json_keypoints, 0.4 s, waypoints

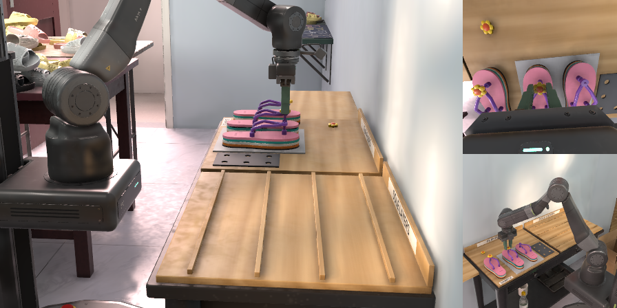R 520 284 88, 0 0 -100, -1 -100 0, 25. Base. Camera 531 -1320 459, -9 95 -30, 100 9 -1
{"arm": {"points": [520.3, 284.0, 208.4, 519.9, 306.5, 88.4, 519.5, 261.5, 88.4]}, "base": [0.0, 0.0, 0.000]}

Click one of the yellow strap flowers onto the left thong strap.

{"arm": {"points": [520.2, 283.7, 206.5, 519.8, 293.9, 86.5, 519.6, 273.6, 86.5]}, "base": [0.0, -0.1, 0.000]}
